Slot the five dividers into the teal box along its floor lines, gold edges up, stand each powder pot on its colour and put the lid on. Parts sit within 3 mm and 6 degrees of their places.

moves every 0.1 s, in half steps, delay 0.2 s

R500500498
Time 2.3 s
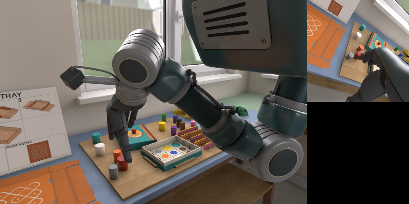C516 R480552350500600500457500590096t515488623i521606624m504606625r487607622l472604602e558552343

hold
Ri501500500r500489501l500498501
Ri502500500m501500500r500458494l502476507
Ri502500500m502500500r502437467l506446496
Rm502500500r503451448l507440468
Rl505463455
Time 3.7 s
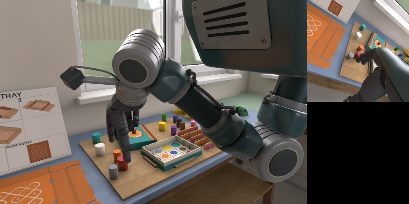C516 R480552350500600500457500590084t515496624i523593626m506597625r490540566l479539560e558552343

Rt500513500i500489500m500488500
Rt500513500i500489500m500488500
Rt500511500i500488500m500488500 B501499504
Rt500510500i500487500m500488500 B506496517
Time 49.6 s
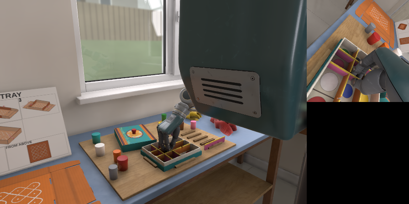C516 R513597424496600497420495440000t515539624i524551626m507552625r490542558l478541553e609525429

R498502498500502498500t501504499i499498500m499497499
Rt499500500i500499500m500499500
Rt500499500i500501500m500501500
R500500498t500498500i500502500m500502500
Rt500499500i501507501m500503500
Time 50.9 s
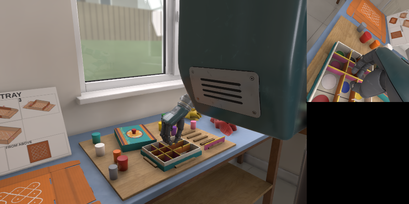C516 R518588427496600498411496455015t515532625i524561625m507561626r490540563l478540557e615519429

R585498529498574498500
R578500526498568498500
R568500521498562498500l500499501
R564498519498558498500
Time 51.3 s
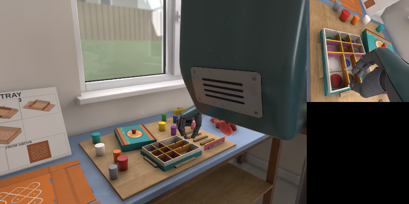C516 R536586434496600498400497506014t515532625i524561625m507561626r490540565l479540558e632505420

R564498519498558498500
R566500521498558498500
R570508521498562498500l501500501
R570518523498564498500
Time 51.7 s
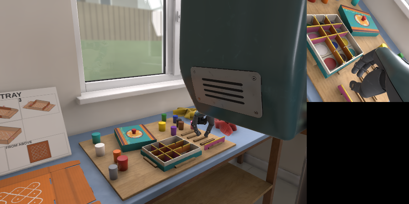C516 R548586438497600499409498542014t515532625i524561625m507561626r490540566l478539559e639493414

R554522520500550498500
R533522514500532498500
R515514506
R504506498500506500500
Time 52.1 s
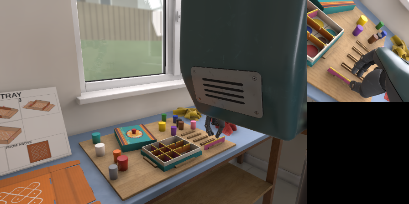C516 R562590444498600499436499577014t515532625i524561625m507561626r490540566l479539560e641488412

hold
hold
R498502500502500498500
R498510500
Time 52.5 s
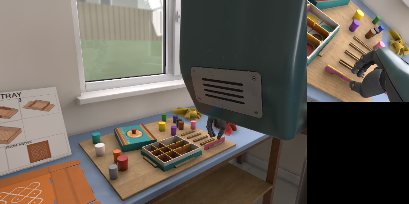C516 R563591444498600499440500580014t515532625i524561625m507561626r490540566l479539560e641489412

R498522500
R500532498
R500526498500502498500
R500516498
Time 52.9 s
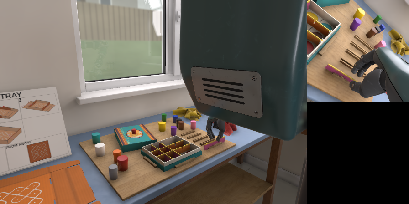C516 R563595445499600500440499580014t515532625i524561625m507561626r490540566l479539560e640491413

hold
hold
hold
hold
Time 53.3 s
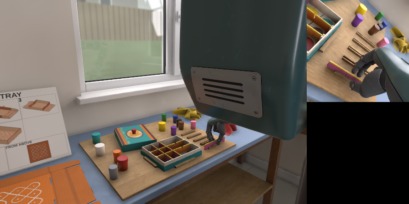C516 R563598445500600500440500580014t515532625i524561625m507561626r490540566l479539560e639494414

Rt500504500i500497500m500496500
Rt500507500i500495500m500494500
Ri500495500m500494500
Rt500506500i500495500m500494500
R498498498t500506500i500495500m500494500
R498488498500498500500t500503500i500495500m500498500
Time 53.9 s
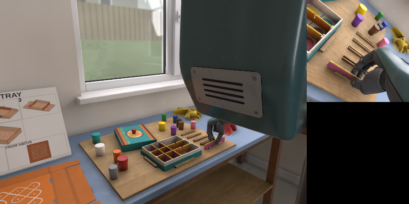C516 R563598445500600500440500580003t515538625i524556625m507555626r490540566l479539560e639494414

R496474496500496500500t500506498i499499499m499497498l500500499
R485450492502484502500t501510496i499498498m499496497r500500497l500500497
R471436491500470502500
R459450488500456502500t500510497i499496499m500495498r500500497l501500497
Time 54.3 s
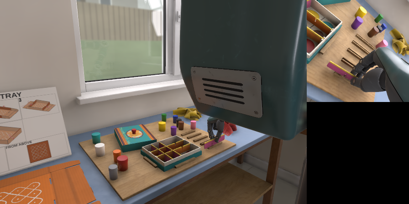C516 R563595444500600500439500579000t515539626i524553626m507553626r490540566l479539560e640492413

R449474485500448502500t500509497i499495499r500500497l501501498
R449490487500446502500l500501498
R451496487500448502500r500500497l500500498
R453498487502450502500l500500498
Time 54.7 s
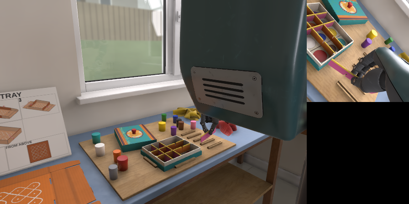C516 R556586442499600499419499559000t515541625i524554626m507553626r490540562l479540556e641488412

R453500485502450502500
R449500485502446504500r500501498l500501498
R446500482502442504500
R440500480502436504500
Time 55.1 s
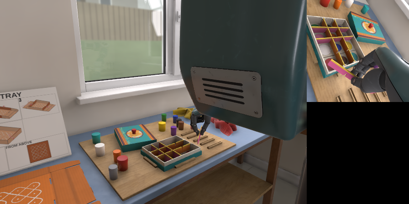C516 R544586439497600498402498521000t515541625i524554626m507553626r490540559l479540553e638496415

R432498477502428504500r500502499
R430498477502428504500
R436498479502432504500e434564535
R453502485502448504500e445544528
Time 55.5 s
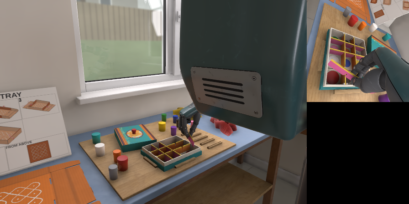C516 R531586435495600497404494473000t515541625i524554626m507553626r490542557l478541552e631509421

R471508489502468502500
R489510493500486500500
R496504496500496500500
hold
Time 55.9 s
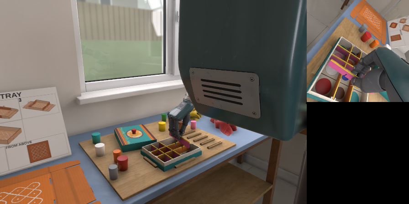C516 R523587432494600495418493443000t515541625i524554626m507553626r490543557l478541552e619520426

hold
R500500498500498500500
R500500500500496498500
R500498500500490498500
R500498500498486498500
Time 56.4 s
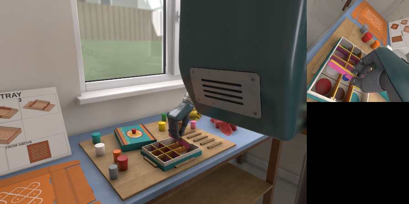C516 R523587432494600495419492442000t515541625i524554626m507553626r490543557l478541552e618520426

R500498498498488498500
R500500498500494498500
R500504498500498498500
R500508498
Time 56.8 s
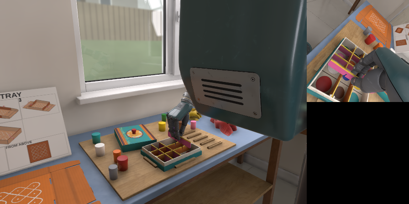C516 R523587433496600494423493436000t515541625i524554626m507553626r490543557l478541552e616522427

R500512498
R500516498
R500514496
R500508496
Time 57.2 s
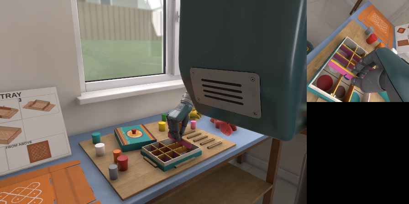C516 R523589433497600494424494435000t515541625i524554626m507553626r490543557l478541552e615522427

R500504498
hold
hold
hold
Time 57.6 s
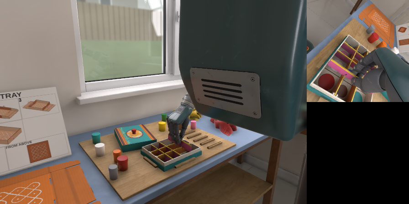C516 R523591433497600494424494435000t515541625i524554626m507553626r490543557l478541552e615523427

R498500496
R498506496500498500500
R498516496
R498524498
R500524498
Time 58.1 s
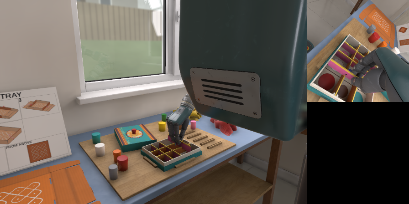C516 R523591433497600494424494435000t515541625i524554626m507553626r490543557l478541552e614524427

R500518498
R500510498
hold
hold
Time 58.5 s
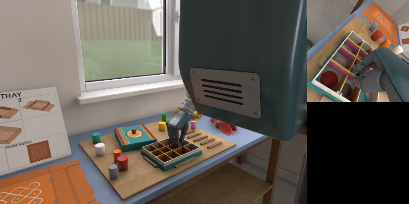C516 R523596433497600493424493435000t515541625i524554626m507553626r490543557l478541552e613526427

R500500498
hold
hold
Rt501507498i499497499
Rt500503499i500499499m500498499
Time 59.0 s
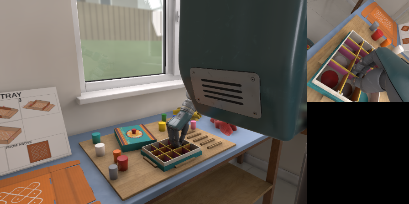C516 R523597433497600494424493435000t515541625i524554626m507553626r490543557l478541552e613526427

Rt500499500i500501500m500501500
Rt500499500i500501500
Rt500498500i500502500m500502500
R498496498t500498500i500503500m500503500
R498486498t500495500i500505500m500506500r500500501l500500501
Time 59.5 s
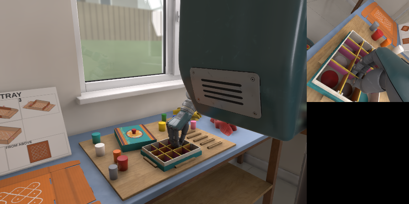C516 R523597433497600494425493435001t515539625i524555626m507554626r490543557l478541552e613526427

R498474498t500494500i500505500m500506500r500500503l500499504
R500460496t500496499r500498506
R500456496m499502499l500499502
R500468498r499500503l500500502
